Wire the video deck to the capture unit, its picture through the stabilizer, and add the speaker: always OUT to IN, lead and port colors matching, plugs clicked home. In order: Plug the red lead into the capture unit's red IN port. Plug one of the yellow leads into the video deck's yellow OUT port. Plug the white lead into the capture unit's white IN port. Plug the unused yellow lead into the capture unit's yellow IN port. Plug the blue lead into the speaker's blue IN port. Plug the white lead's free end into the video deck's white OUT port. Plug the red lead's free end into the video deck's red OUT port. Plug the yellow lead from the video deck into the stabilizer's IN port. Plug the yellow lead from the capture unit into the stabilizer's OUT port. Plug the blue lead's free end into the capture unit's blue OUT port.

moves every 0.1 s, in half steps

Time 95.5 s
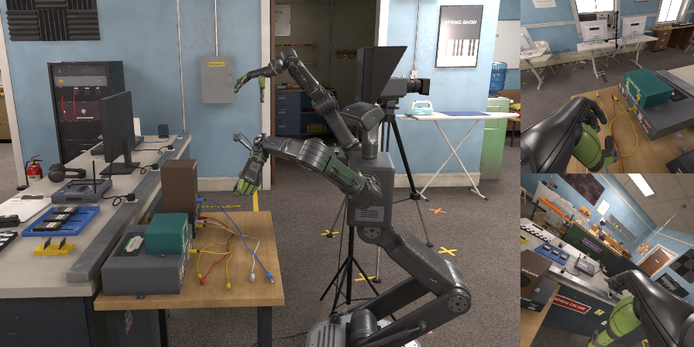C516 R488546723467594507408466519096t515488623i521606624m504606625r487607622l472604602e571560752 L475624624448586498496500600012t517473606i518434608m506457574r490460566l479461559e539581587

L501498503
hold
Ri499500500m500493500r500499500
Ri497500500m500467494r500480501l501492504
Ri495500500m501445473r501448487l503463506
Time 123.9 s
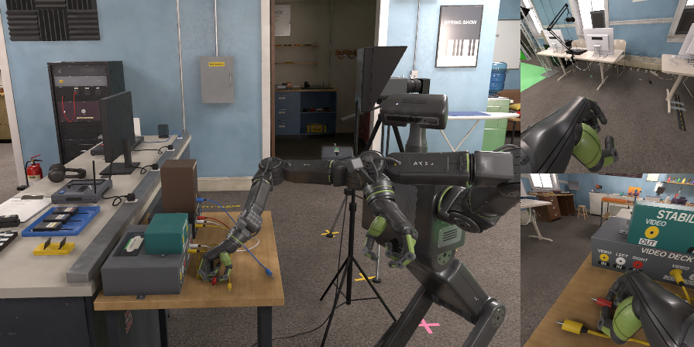C516 R461673558497586450400500505002t518533607i518558608m506543574r490540566l479539560e509610651 L557606451463586464430500572012t517473606i518434608m506457574r490460566l479461559e629563467

Rt501509495i502490494m500500499r500500499l500500499
Rt502520487i504481486m500500497r500500497l501500497
Rt503528480i506475479m500500497
R503500503i506475480m500500497r500500497l501501497
R502494501m500500497r500500497
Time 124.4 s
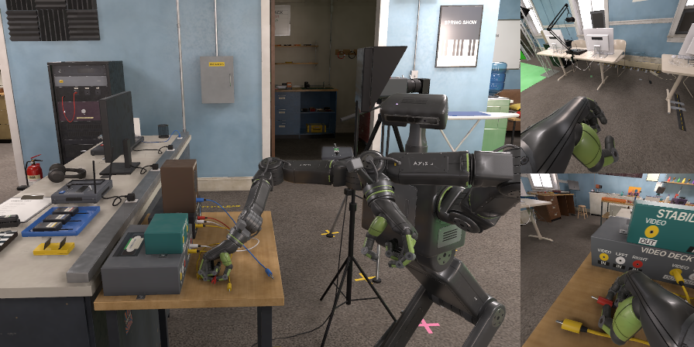C516 R461673558497587450400500505000t518536605i519557607m507543570r490540562l479540556e509610651 L557606451463586464430500572012t517473606i518434608m506457574r490460566l479461559e629563467

R501484503m500500497r500500497l500500498
R504470508498506499500t503523485i505477484m500500497r500500497l500500498
R510460516499516497500t502519488i504480487m500500497r500500497l500500498
R512460529497526495500t502515491i504484490m500500497l500501498
R510466539496532494500t502511493i503487492m500500497r500501497l500501498
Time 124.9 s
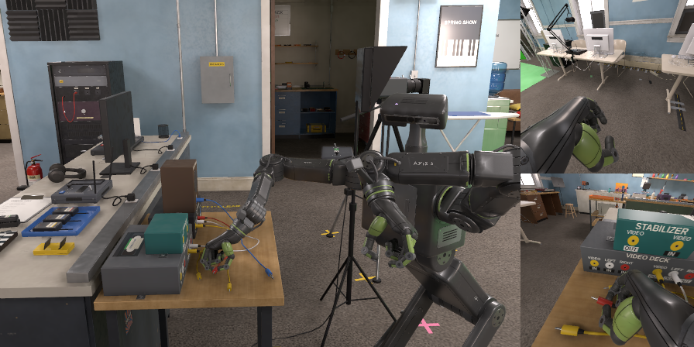C516 R463665562492586449402503520000t518536606i518557608m507543565r490540558l479540553e510607654 L557606451463586464430500572012t517473606i518434608m506457574r490460566l479461559e629563467

R508472547496534494500m500500497l500501498e510486522
R507478551496536494500t502515491i504484490m500501498
R507482551496536492500r499501499l500501499
R504486552494536492500t501513493i503487492m500502499
R504488552494536494500t501514492i503486491m500501500r499502499
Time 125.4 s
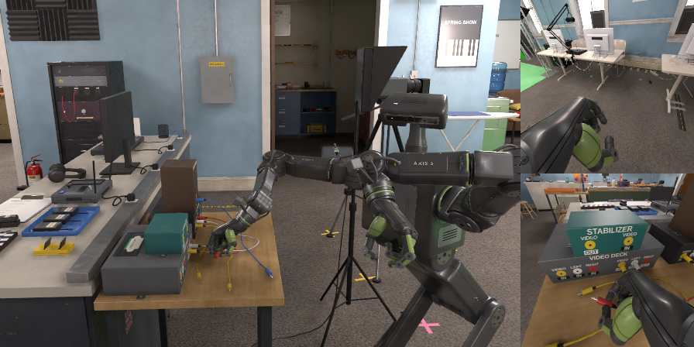C516 R464661576480584449415511551001t518535606i519556607m507545562r490542556l478542551e513605660 L557606451463586464430500572012t517473606i518434608m506457574r490460566l479461559e629563467

R504490552496536494500t501513493i503487492
R502492553496536492500
R498494552496536492500
R495496553496536494500
R495498553496536494500
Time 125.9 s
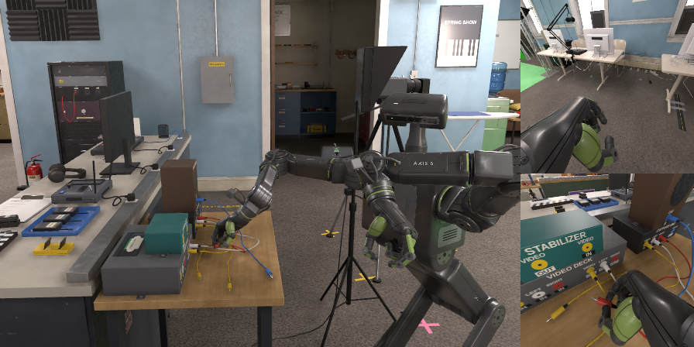C516 R463659589470583454435517574001t518535606i519556607m507545562r490543556l478542551e515605665 L557606451463586464430500572012t517473606i518434608m506457574r490460566l479461559e629563467

R493500553496536492500
R490500551496536492500
R486502550496536494500
R484504549496536494500
R479506546496536492500e499494496
